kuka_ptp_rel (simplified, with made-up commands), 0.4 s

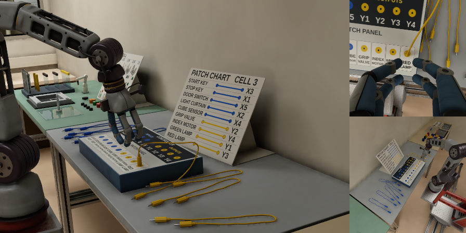R joints 38 -9 125 10 57 39, 624 -195 147, 19 4 -98, 14 -99 -1, 18, tips 19 -17 146, 18 17 146, -18 17 146, -18 -17 147. Torso joints 195. Base. Camera 201 -1403 510, 42 88 -23, 90 -44 -6

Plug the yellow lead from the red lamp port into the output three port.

PTP_REL {A1 -2.46, A2 7.58, A3 -12.34, A4 -12.36, A5 16.98, A6 9.05}
GRIP(18.1)
